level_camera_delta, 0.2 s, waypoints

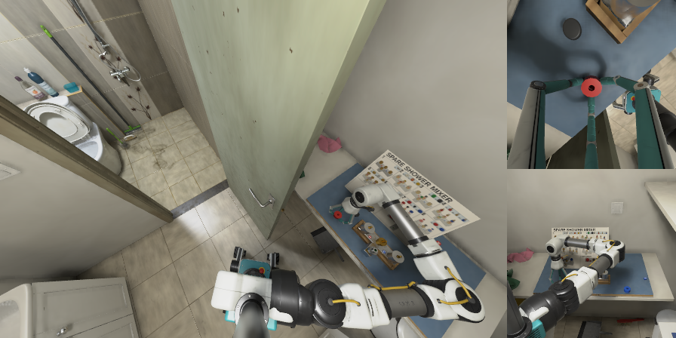R 462 942 260, 0 100 0, -71 0 -70, 37, tips 0 -26 199, 22 13 199, -21 11 199. Base. Camera 1828, -1 86 51, 100 1 0

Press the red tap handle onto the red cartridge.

R500498500500500500481t500528490i465480485m535480484 B500500500
